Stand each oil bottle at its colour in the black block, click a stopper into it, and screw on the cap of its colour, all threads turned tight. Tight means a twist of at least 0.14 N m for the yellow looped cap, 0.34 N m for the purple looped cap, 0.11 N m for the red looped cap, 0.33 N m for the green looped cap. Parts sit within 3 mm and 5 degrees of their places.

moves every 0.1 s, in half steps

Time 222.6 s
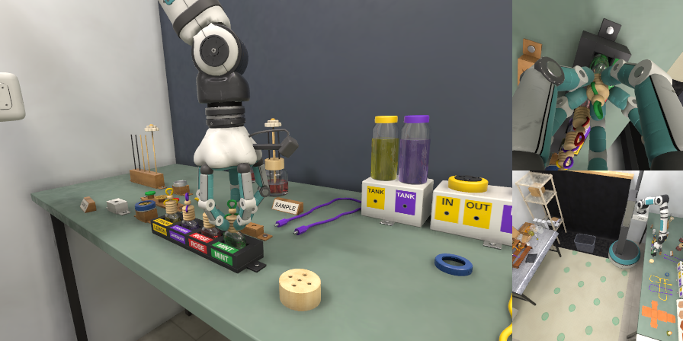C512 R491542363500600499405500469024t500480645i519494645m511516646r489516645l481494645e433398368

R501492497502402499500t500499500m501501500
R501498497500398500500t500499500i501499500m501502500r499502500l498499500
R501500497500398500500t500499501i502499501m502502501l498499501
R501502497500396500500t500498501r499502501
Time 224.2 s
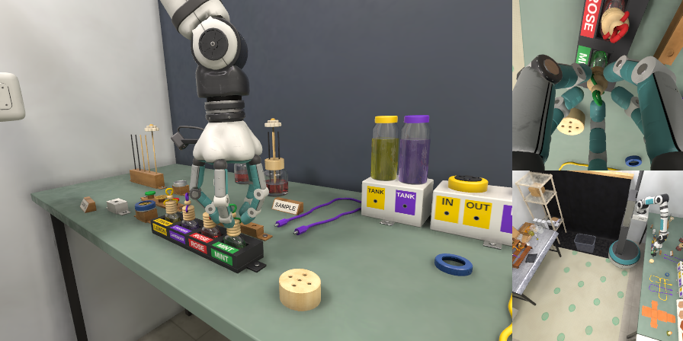C512 R491541363500600500597500524032t500476646i523493646m514519647r486519647l478493647e433397368

R501502497500396500500
R501502497500396500500
R499504498500398500500
R500508496500398500500
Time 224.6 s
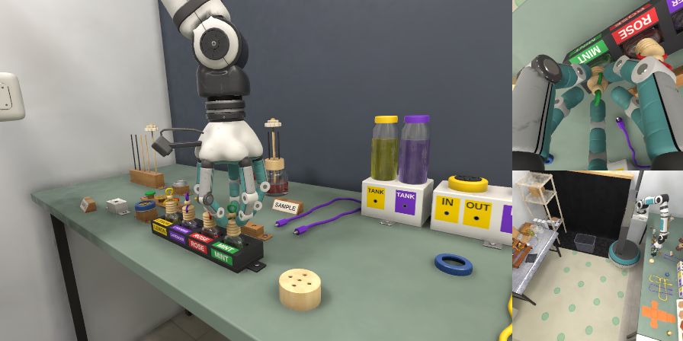C512 R491541363500600500553500585032t500476646i523493646m514519647r486519647l478493647e433397368

R500512496500410500500
R501516497500432500500
R501518497500458500500
R501518497500482500500
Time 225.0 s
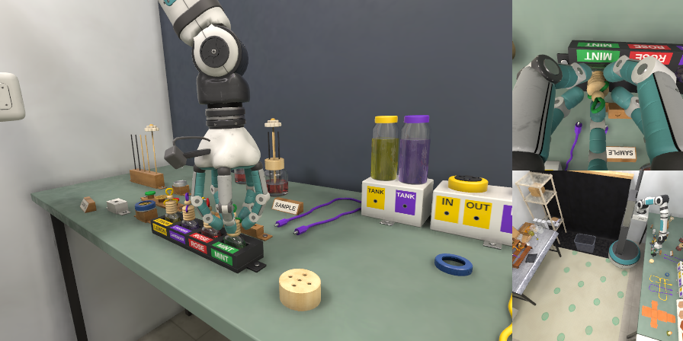C512 R491544363500600499504501600032t500476646i523493646m514519647r486519647l478493647e434399368

R501514497
hold
hold
hold
Rt500503500i497501500m498497500r502497500l503501500
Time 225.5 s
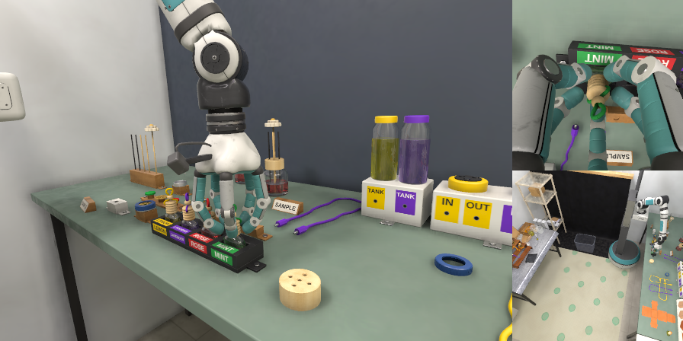C512 R491545363500600499502501600031t500476646i523493646m514519647r486519647l478493647e435400367

Rt500505500i496501500m497496500r503496500l505502500
Ri496501500m496495500r503495500l505502500
Rt500505500i495501500r503496500l505502500
Rt500501500i499500500m499498499r501499499l501500499
